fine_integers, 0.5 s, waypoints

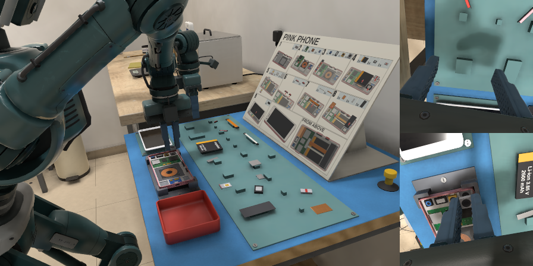R 348 -36 43, 1 -1 -100, 100 0 1, 14. L 461 139 60, 1 0 -100, -10 -99 0, 69. Base. Camera 222 -734 376, 26 88 -40, 95 -31 -9
34792,-3618,4341,22180,22103,-16,1426,46057,13869,5959,-31345,1574,-189,6927,0,0,0

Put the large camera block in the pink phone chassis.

34691,-3566,3553,22198,22107,-18,1051,46054,13863,5961,-31345,1575,-189,6927,-16,-1,0
